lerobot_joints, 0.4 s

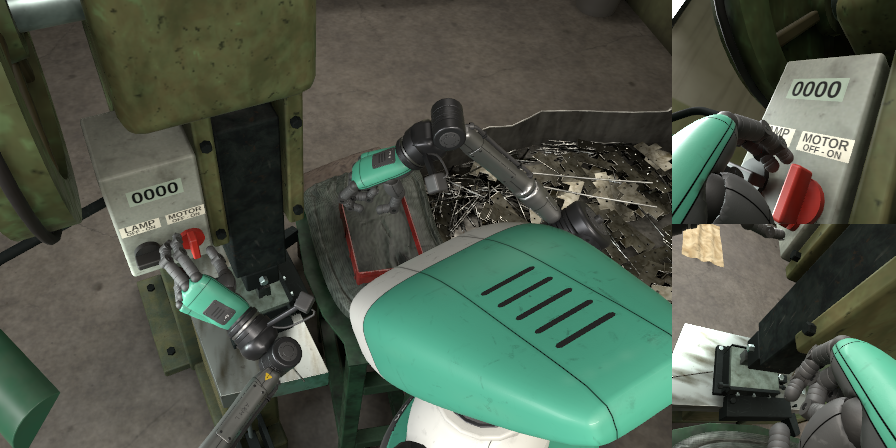R joints 6 58 31 136 83 -94 1, 377 -294 376, 0 0 -100, 84 54 0, 10, tips 18 29 106, 18 65 107, 7 43 74, -10 40 66, -22 39 60. L joints 66 24 -90 107 -57 -86 150, 550 -45 399, 87 -49 0, -36 -64 -68, 57, tips 14 -10 124, 24 -81 125, 6 -83 125, -10 -40 61, -22 -40 55. Torso joints 220. Camera 31 336 1199, 35 -54 -77, -81 -58 3
{"right_j1.pos": 5.7, "right_j2.pos": 57.8, "right_j3.pos": 31.0, "right_j4.pos": 135.9, "right_j5.pos": 82.6, "right_j6.pos": -93.9, "right_j7.pos": 0.8, "right_grip.pos": 10, "right_thumb_x.pos": 17.7, "right_thumb_y.pos": 29.4, "right_thumb_z.pos": 106.5, "right_index_x.pos": 17.5, "right_index_y.pos": 65.2, "right_index_z.pos": 107.4, "right_middle_x.pos": 6.5, "right_middle_y.pos": 43.5, "right_middle_z.pos": 74.3, "right_ring_x.pos": -10.0, "right_ring_y.pos": 39.8, "right_ring_z.pos": 65.9, "right_little_x.pos": -21.5, "right_little_y.pos": 39.0, "right_little_z.pos": 59.6, "left_j1.pos": 66.5, "left_j2.pos": 24.5, "left_j3.pos": -90.0, "left_j4.pos": 107.4, "left_j5.pos": -56.6, "left_j6.pos": -85.7, "left_j7.pos": 149.9, "left_grip.pos": 60, "left_thumb_x.pos": 13.8, "left_thumb_y.pos": -9.6, "left_thumb_z.pos": 124.0, "left_index_x.pos": 23.6, "left_index_y.pos": -81.3, "left_index_z.pos": 124.9, "left_middle_x.pos": 5.7, "left_middle_y.pos": -82.9, "left_middle_z.pos": 125.4, "left_ring_x.pos": -10.4, "left_ring_y.pos": -40.1, "left_ring_z.pos": 61.3, "left_little_x.pos": -22.0, "left_little_y.pos": -40.3, "left_little_z.pos": 54.8, "t1.pos": 220.1}

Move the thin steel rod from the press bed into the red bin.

{"right_j1.pos": 0.0, "right_j2.pos": 52.6, "right_j3.pos": 17.9, "right_j4.pos": 132.0, "right_j5.pos": 76.8, "right_j6.pos": -83.2, "right_j7.pos": -18.5, "right_grip.pos": 10, "right_thumb_x.pos": 17.7, "right_thumb_y.pos": 28.7, "right_thumb_z.pos": 106.2, "right_index_x.pos": 17.5, "right_index_y.pos": 64.7, "right_index_z.pos": 107.8, "right_middle_x.pos": 6.5, "right_middle_y.pos": 43.5, "right_middle_z.pos": 74.4, "right_ring_x.pos": -10.0, "right_ring_y.pos": 39.8, "right_ring_z.pos": 66.0, "right_little_x.pos": -21.5, "right_little_y.pos": 39.1, "right_little_z.pos": 60.0, "left_j1.pos": 66.7, "left_j2.pos": 38.5, "left_j3.pos": -93.3, "left_j4.pos": 123.6, "left_j5.pos": -58.4, "left_j6.pos": -85.3, "left_j7.pos": 151.2, "left_grip.pos": 61, "left_thumb_x.pos": 14.4, "left_thumb_y.pos": -10.1, "left_thumb_z.pos": 124.0, "left_index_x.pos": 23.6, "left_index_y.pos": -82.0, "left_index_z.pos": 124.9, "left_middle_x.pos": 5.7, "left_middle_y.pos": -83.5, "left_middle_z.pos": 125.4, "left_ring_x.pos": -10.3, "left_ring_y.pos": -40.1, "left_ring_z.pos": 64.6, "left_little_x.pos": -20.9, "left_little_y.pos": -39.4, "left_little_z.pos": 58.2, "t1.pos": 219.3}
